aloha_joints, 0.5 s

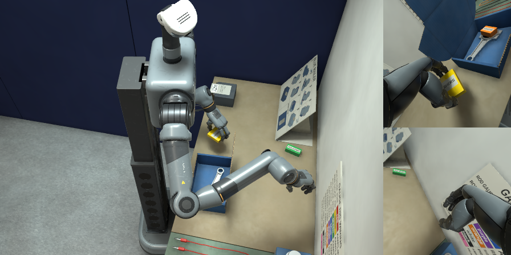R joints 2 57 -12 120 49 -62 11, 529 -299 1105, 0 0 -100, 93 38 0, 32, tips 17 23 123, 26 71 125, 6 71 125, -15 71 121. L joints -18 62 -65 127 -29 -34 54, 228 113 925, 2 0 -100, -77 64 -1, 67, tips 17 -7 124, 28 -90 125, 6 -90 125, -13 -42 57. Torso joints 878. Base. Camera 177 -1084 2406, -4 64 -77, 100 3 -2
[-0.318, 1.083, -1.137, 2.213, -0.506, -0.601, 0.951, 0.70, 0.017, -0.007, 0.124, 0.028, -0.090, 0.125, 0.006, -0.090, 0.125, -0.013, -0.042, 0.057, 0.030, 0.993, -0.216, 2.097, 0.859, -1.081, 0.199, 0.33, 0.017, 0.023, 0.123, 0.026, 0.071, 0.125, 0.006, 0.071, 0.125, -0.015, 0.071, 0.121, 0.878, 0.000, 0.000, 0.000]

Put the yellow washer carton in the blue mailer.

[-0.047, 1.140, -1.377, 2.246, -0.289, -0.525, 0.652, 0.55, 0.018, -0.023, 0.123, 0.027, -0.082, 0.125, 0.006, -0.081, 0.124, -0.013, -0.041, 0.057, 0.030, 0.992, -0.216, 2.096, 0.859, -1.080, 0.198, 0.33, 0.017, 0.022, 0.124, 0.026, 0.071, 0.125, 0.006, 0.071, 0.125, -0.015, 0.071, 0.121, 0.879, 0.000, 0.000, 0.000]
